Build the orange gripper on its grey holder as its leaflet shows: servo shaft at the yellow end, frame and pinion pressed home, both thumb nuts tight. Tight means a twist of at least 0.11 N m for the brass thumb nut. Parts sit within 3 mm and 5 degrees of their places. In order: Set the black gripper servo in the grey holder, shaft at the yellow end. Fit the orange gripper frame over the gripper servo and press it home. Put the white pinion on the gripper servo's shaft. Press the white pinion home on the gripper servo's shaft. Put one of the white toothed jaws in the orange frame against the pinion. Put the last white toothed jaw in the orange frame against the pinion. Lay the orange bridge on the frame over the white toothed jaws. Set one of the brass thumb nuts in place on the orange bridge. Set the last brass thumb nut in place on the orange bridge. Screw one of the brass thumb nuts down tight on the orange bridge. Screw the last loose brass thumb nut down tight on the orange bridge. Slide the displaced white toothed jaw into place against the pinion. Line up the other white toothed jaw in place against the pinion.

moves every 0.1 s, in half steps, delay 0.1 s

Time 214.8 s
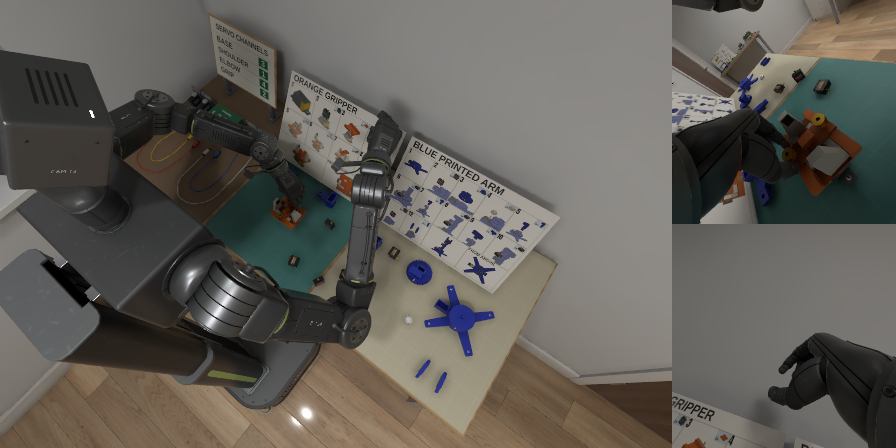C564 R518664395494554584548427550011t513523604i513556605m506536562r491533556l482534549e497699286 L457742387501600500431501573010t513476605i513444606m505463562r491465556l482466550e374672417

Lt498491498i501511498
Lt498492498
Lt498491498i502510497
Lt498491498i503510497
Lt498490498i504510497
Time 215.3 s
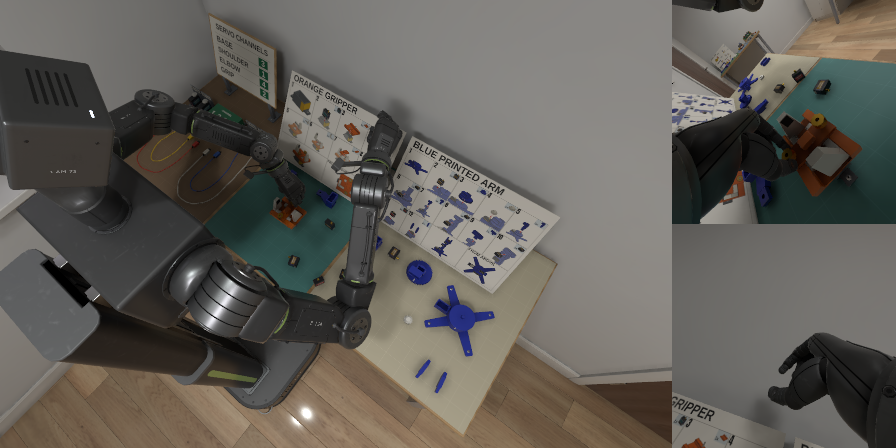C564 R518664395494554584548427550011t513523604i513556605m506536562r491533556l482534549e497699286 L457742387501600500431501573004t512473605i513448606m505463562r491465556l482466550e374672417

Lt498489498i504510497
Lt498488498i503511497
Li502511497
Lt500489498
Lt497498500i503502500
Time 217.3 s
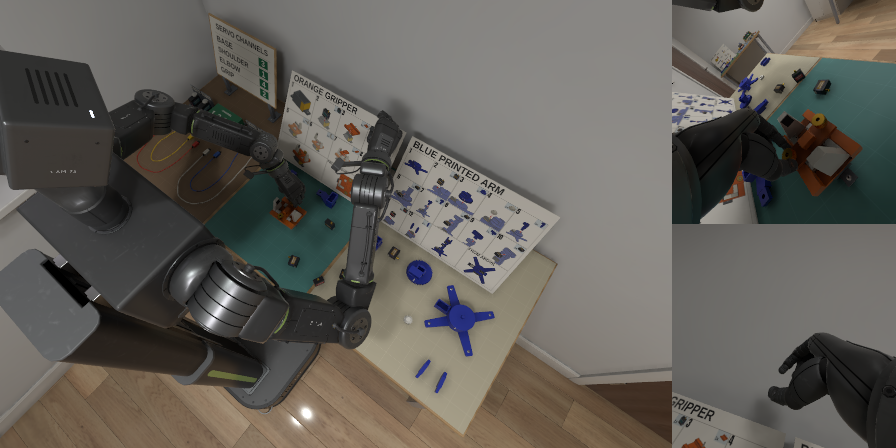C564 R518664395494554584548427550011t513523604i513556605m506536562r491533556l482534549e497699286 L457742387501600500431501573004t511472605i514448606m505463562r491465556l482466550e374672417

Lt498489498i503511497
Lt499489498i502511497
Lt500489498i501511497
Lt501489498
Lt496500500i503500500
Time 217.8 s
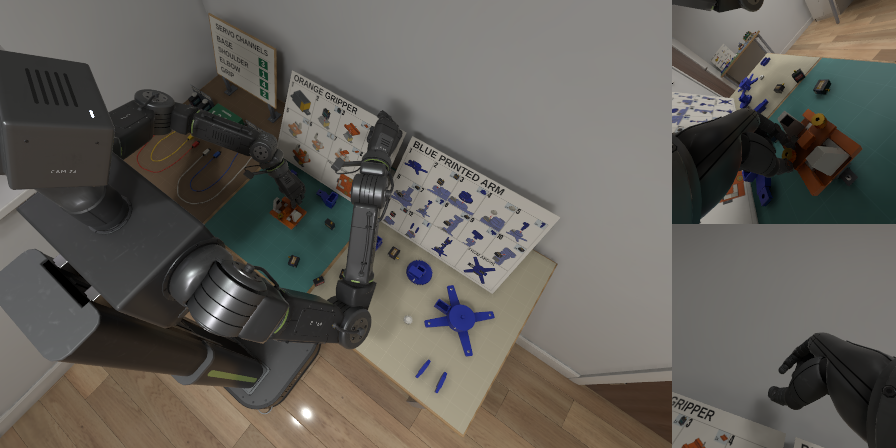C564 R518664395494554584548427550011t513523604i513556605m506536562r491533556l482534549e497699286 L457742387501600500431501573000t505470605i521451606m505463562r491465556l482466550e374672417

Lt495502500i505498500
Lt496503500i503496500
Lt502506500i498494500
Lt509507500i492493500
Lt513506500i489495500
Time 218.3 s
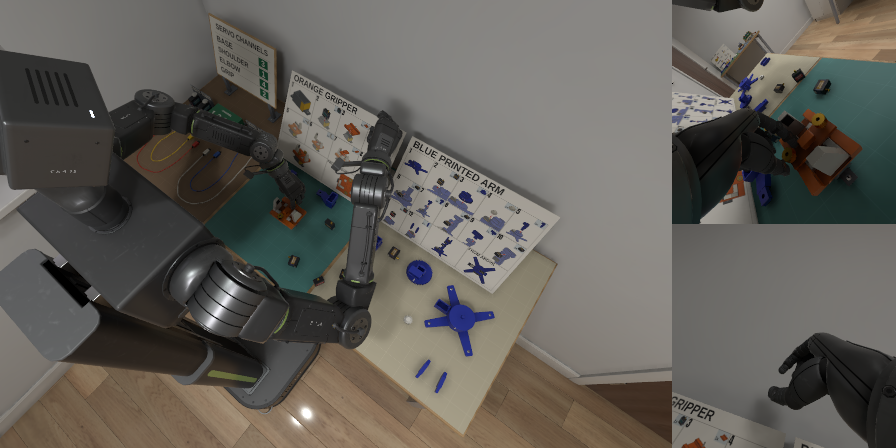C564 R518664395494554584548427550011t513523604i513556605m506536562r491533556l482534549e497699286 L457742387501600500431501573005t501473605i523447606m505463562r491465556l482466550e374672417

Lt510503500i490498500
Lt506497499i495504499
Lt502491498i499509498
Lt501488498i501512498
Lt498491498i501510498
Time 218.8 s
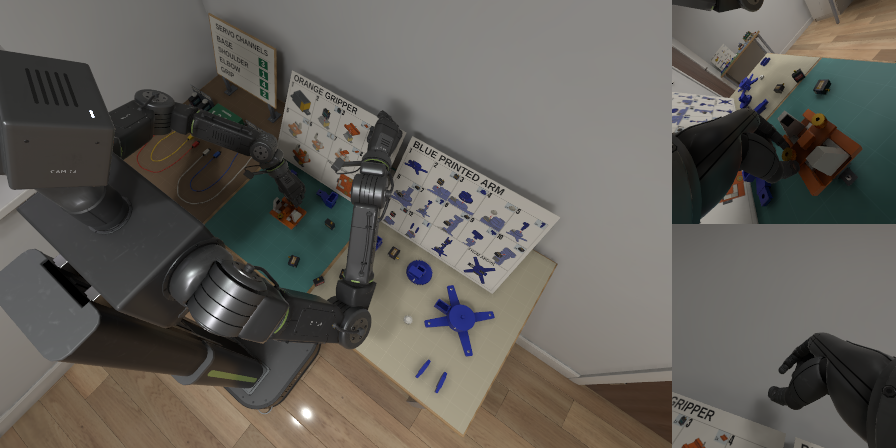C564 R518664395494554584548427550011t513523604i513556605m506536562r491533556l482534549e497699286 L457742387501600500431501573006t513474604i513447605m505463562r491465556l482466550e374672417

Li502509498
Lt498491498i503509498
Lt497491497i503510497
Lt497490498i503510497
Lt497489498i503511497
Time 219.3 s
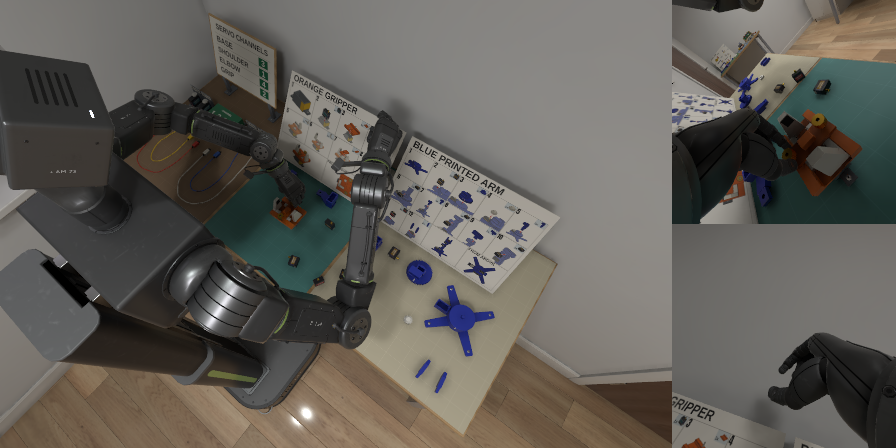C564 R518664395494554584548427550011t513523604i513556605m506536562r491533556l482534549e497699286 L457742387501600500431501573004t511472605i515448606m505463562r491465556l482466550e374672417

Li503511497
Lt500488498
Li500510497
Lt497499500i503501500
Lt495501500i505499500
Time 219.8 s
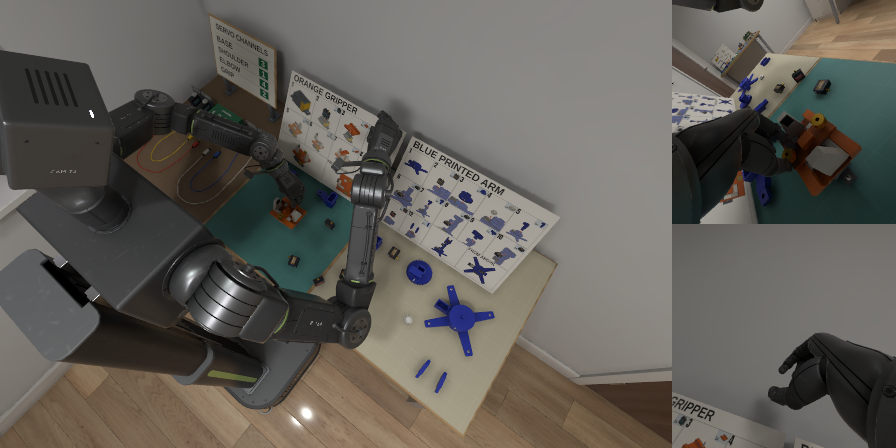C564 R518664395494554584548427550011t513523604i513556605m506536562r491533556l482534549e497699286 L457742387501600500431501573000t504469605i521451606m505463562r491465556l482466550e374672417

Lt495502500i504498500
Lt499504500i500495500
Lt506506500i494493500
Lt512507500i489493500
Lt512505500i489496500
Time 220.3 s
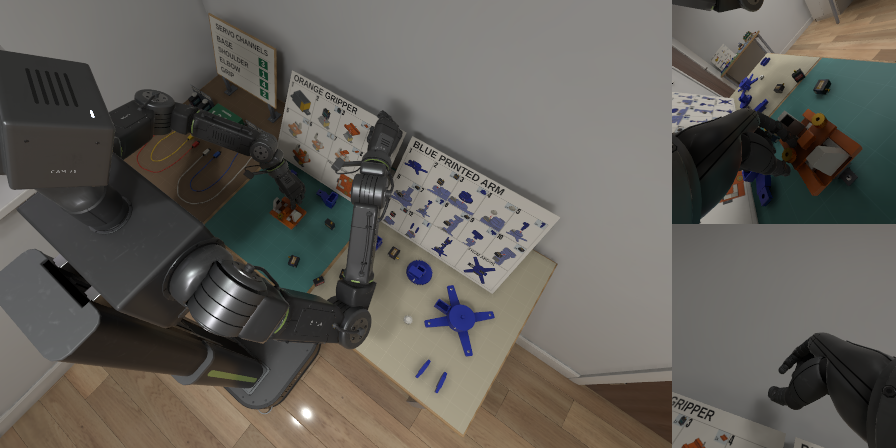C564 R518664395494554584548427550011t513523604i513556605m506536562r491533556l482534549e497699286 L457742387501600500431501573005t502473605i523447606m505463562r491465556l482466550e374672417

Lt508500499i493502500
Lt504493498i498508499
Lt502489498i501512498
Lt499490498i502511498
Lt498492498
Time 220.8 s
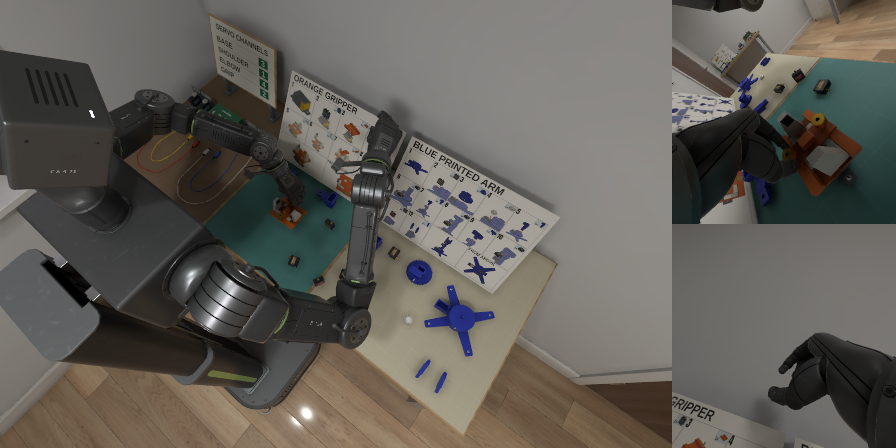C564 R518664395494554584548427550011t513523604i513556605m506536562r491533556l482534549e497699286 L457742387501600500431501573005t514473604i513447606m505463562r491465556l482466550e374672417

Lt497491498
Li502509497
Lt497490498i503510497
Lt497489498i504510497
Li503511497
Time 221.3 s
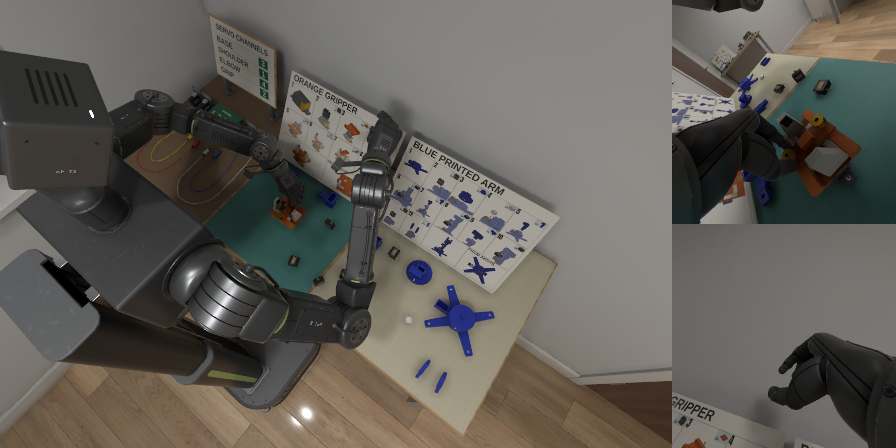C564 R518664395494554584548427550011t513523604i513556605m506536562r491533556l482534549e497699286 L457742387501600500431501573004t511472605i515448606m505463562r491465556l482466550e374672417

Lt499488498i502511497
Lt500489498
Lt497498500i503502500
Lt495500500i504499500
Lt495502500i505497500
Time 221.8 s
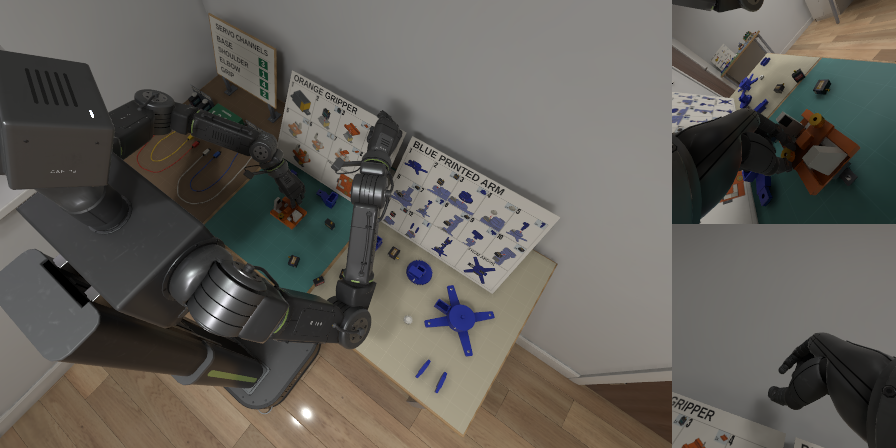C564 R518664395494554584548427550011t513523604i513556605m506536562r491533556l482534549e497699286 L457742387501600500431501573000t504469605i521452606m505463562r491465556l482466550e374672417

Lt497503500i502496500
L499500498t504506500i497494500
Lt510507500i491494500
Lt512506500i488495500
Lt509502499i491499500
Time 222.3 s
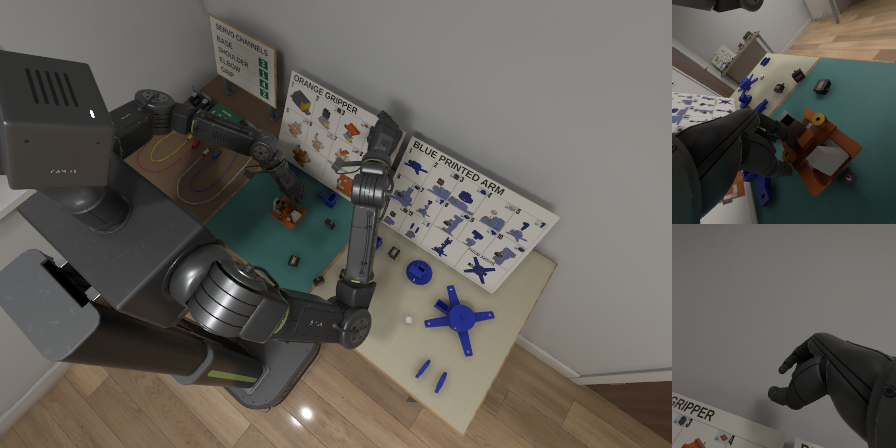C564 R518664395494554584548427550011t513523604i513556605m506536562r491533556l482534549e497699286 L457742387501600500431501573008t505474605i521446606m505463562r491465556l482466550e374673417

Lt505496499i496505499
Lt502490498i500510498
Lt501488498i501512498
Lt498491498
Li502509498
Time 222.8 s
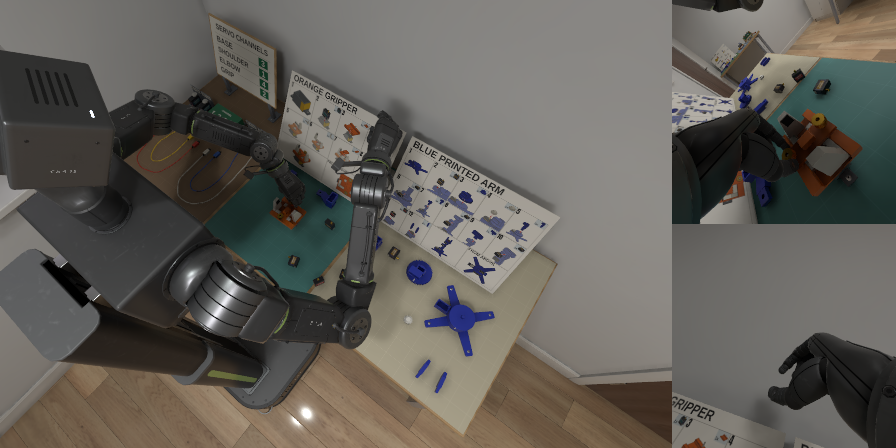C564 R518664395494554584548427550011t513523604i513556605m506536562r491533556l482534549e497699286 L457743387501600500431501573005t513473604i513448606m505463562r491465556l482466550e374673417

Lt498491498i503509497
Lt498490498i504510497
Lt497489498
Li503510497
Lt498488498i502511497
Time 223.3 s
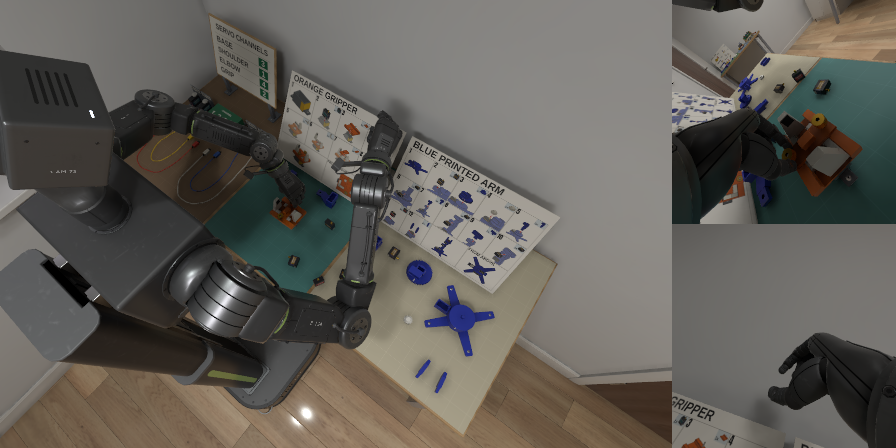C564 R518664395494554584548427550011t513523604i513556605m506536562r491533556l482534549e497699286 L457742387501600500431501573003t508472605i517449606m505463562r491465556l482466550e374673417

hold
Lt501489498i500510497
Lt497499500i503500500
Lt495502500i505498500
Lt496503500i504497500
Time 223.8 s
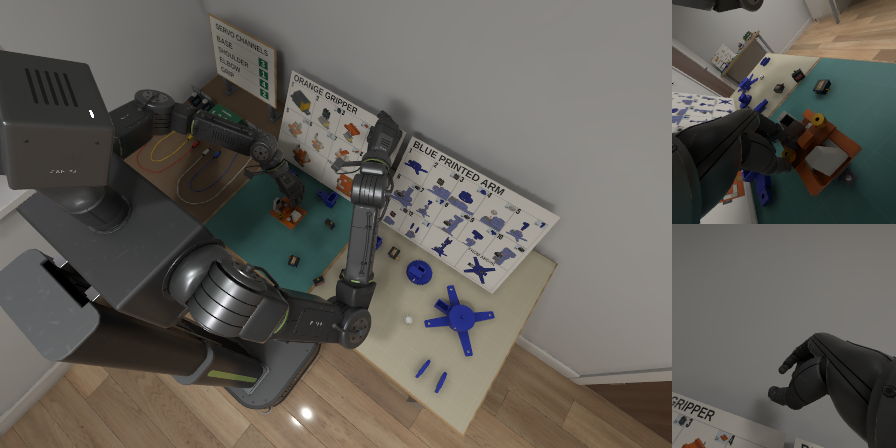C564 R518664395494554584548427550011t513523604i513556605m506536562r491533556l482534549e497699286 L457742387501600500431501573000t503469605i522452606m505463562r491465556l482466550e374673417

Lt501505500i500495500
Lt508506500i493494500
Lt512506500i488494500
Lt511503499i489497500
Lt507499499i494502500
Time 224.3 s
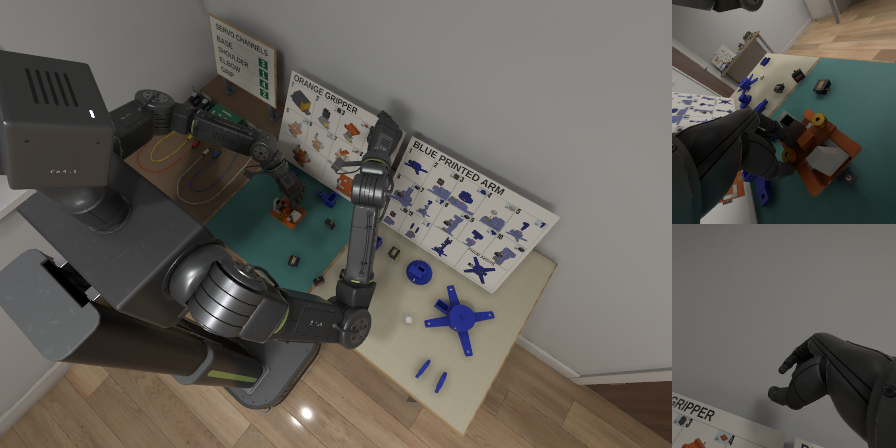C564 R518664395494554584548427550011t513523604i513556605m506536562r491533556l482534549e497699286 L457742387501600500431501573009t507475605i519445606m505463562r491465556l482466550e374673417

Lt503493499i499508499
Lt501489498i501512498
Lt498490498i501511498
hold
Li503509497
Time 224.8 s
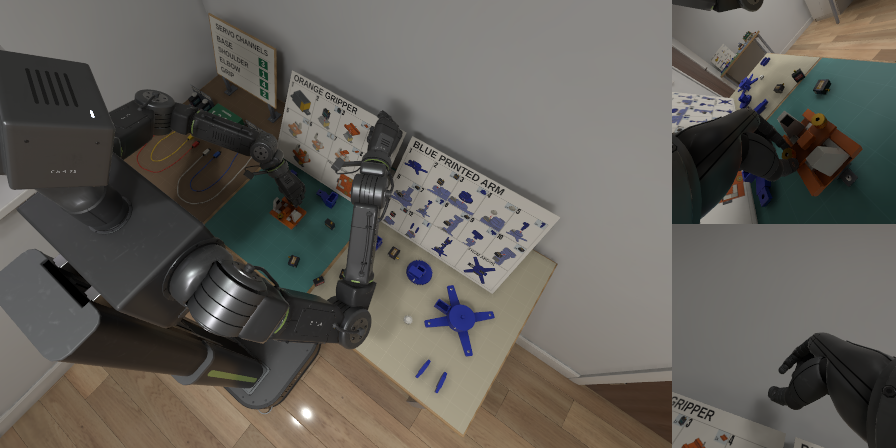C564 R518664395494554584548427550011t513523604i513556605m506536562r491533556l482534549e497699286 L457742387501600500431501573004t513472605i513448606m505463562r491465556l482466550e374673417

Lt498491498i504510497
Lt497490498
Lt497489498i503510497
Lt498489498i502511497
Lt500488498i502511497
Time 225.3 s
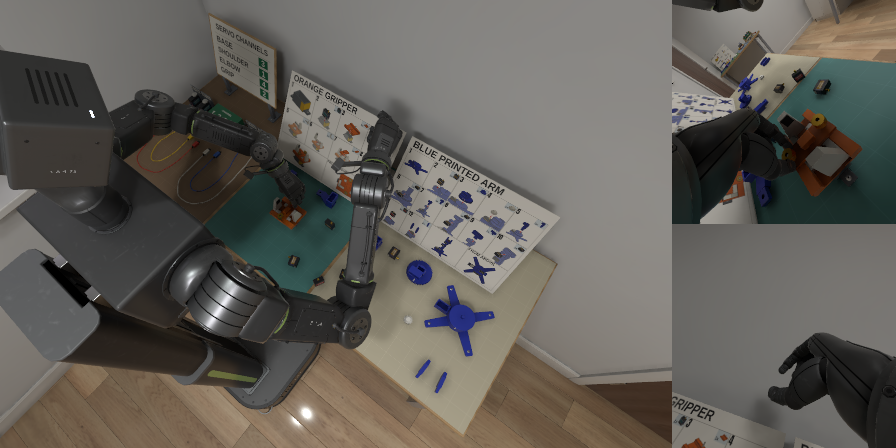C564 R518664395494554584548427550011t513523604i513556605m506536562r491533556l482534549e497699286 L457742387501600500431501573003t508472605i517449606m505463562r491465556l482466550e374673417

Lt501489498
Lt497498500i503501500
Lt495501500i503499500
Lt495502500i504498500
Lt499504500i501496500
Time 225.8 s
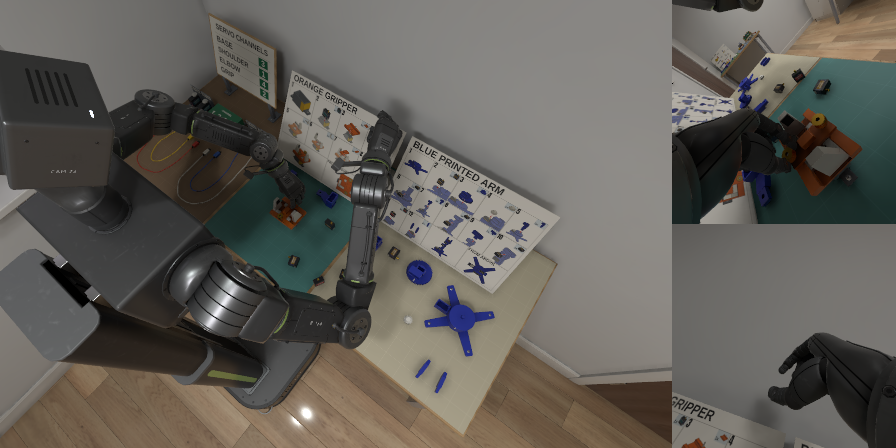C564 R518664395494554584548427550011t513523604i513556605m506536562r491533556l482534549e497699286 L457742387501600500431501573000t502469605i523451606m505463562r491465556l482466550e374673417

Lt505506500i496494500
Lt511507500i490493500
Lt512506500i488495500
Lt509501499i492500499
Lt504494499i497506499
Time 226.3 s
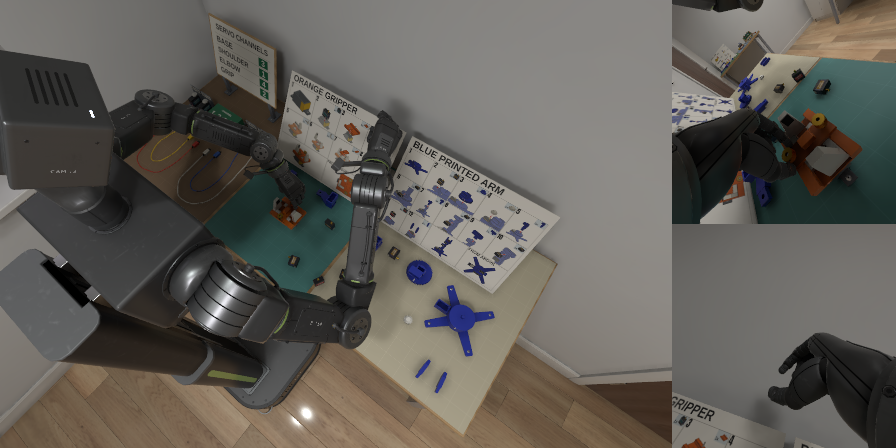C564 R518664395494554584548427550011t513523604i513556605m506536562r491533556l482534549e497699286 L457742387501600500431501573011t509477605i516443606m505463562r491465556l482466550e374673417

Lt502489498i501511498
Lt500489498i501511498
Lt498491498i501510498
Li502509498
Lt497491498i503510498
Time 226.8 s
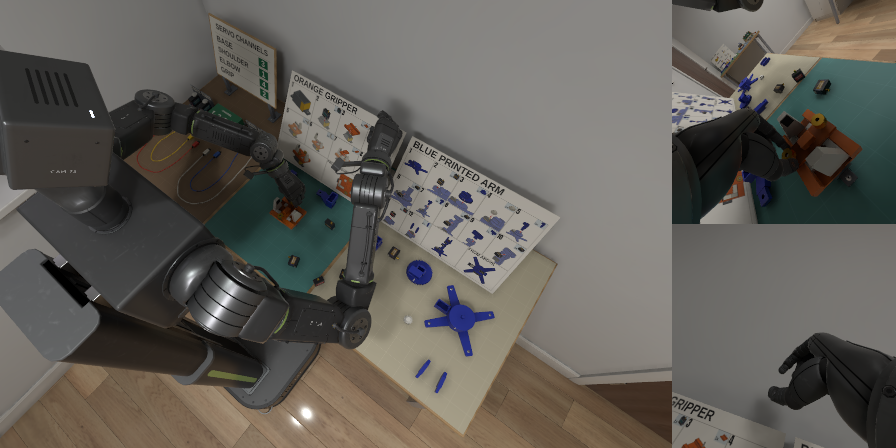C564 R518664395494554584548427550011t513523604i513556605m506536562r491533556l482534549e497699286 L457742387501600500431501573005t513473605i513448606m505463562r491465556l482466550e374673417

Li503510497
Lt497490498i503510497
Lt497489498i503510497
Lt498488498i503510497
Lt499488498i501510497
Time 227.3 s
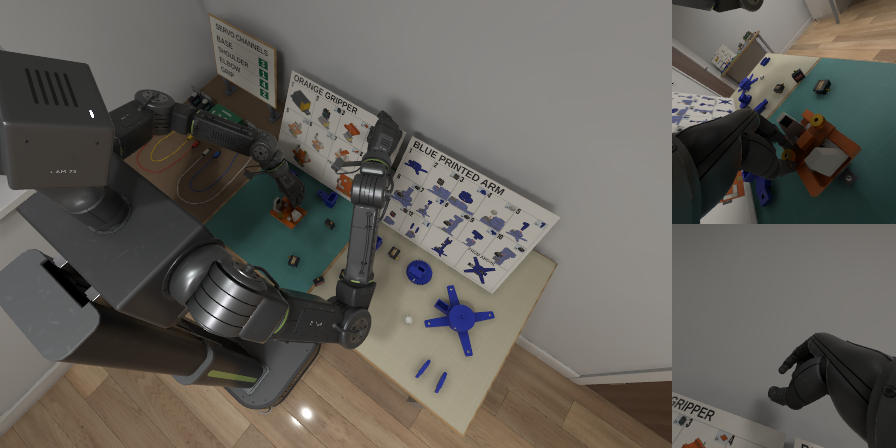C564 R518664395494554584548427550011t513523604i513556605m506536562r491533556l482534549e497699286 L457742387501600500431501573003t508472605i518450606m505463562r491465556l482466550e374673417

Li500510497
Lt496500499i504499500
Lt494502499i505497500
Lt496503500i503495501
Lt501506500i498494500
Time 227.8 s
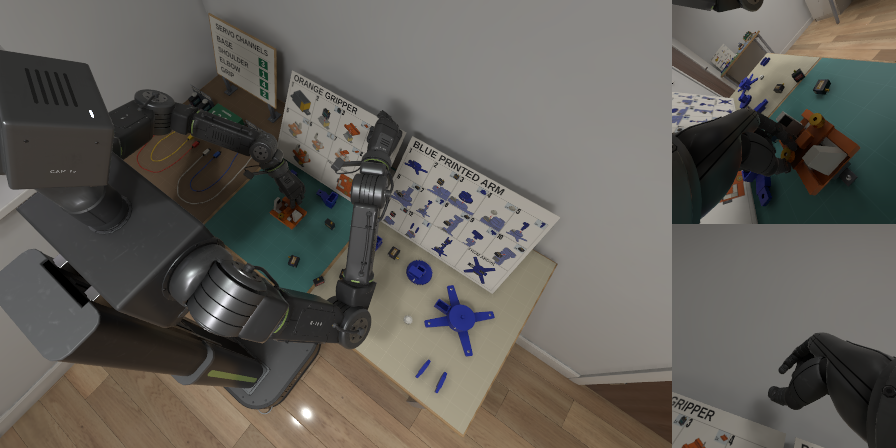C564 R518664396494554584548427550011t513523604i513556605m506536562r491533556l482534549e497699286 L457742387501600500431501573000t502470604i524452606m505463562r491465556l482466550e374673417

Lt509507500i492493500
Lt513506500i489494500
Lt511503500i491498500
Lt506497500i495504500
Lt502491499i499510499
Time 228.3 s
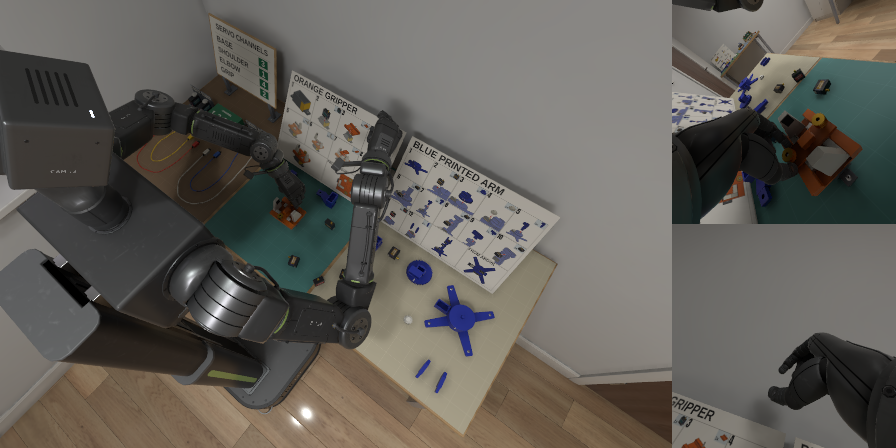C564 R518664395494554584548427550011t513523604i513556605m506536562r491533556l482534549e497699286 L457742387501600500431501573011t512477605i514443606m505463562r491465556l482466550e374673417

Lt501488498i501512498
Lt498491498i501510498
Lt498491498
L498500499i502509497
Lt498490498i503510497
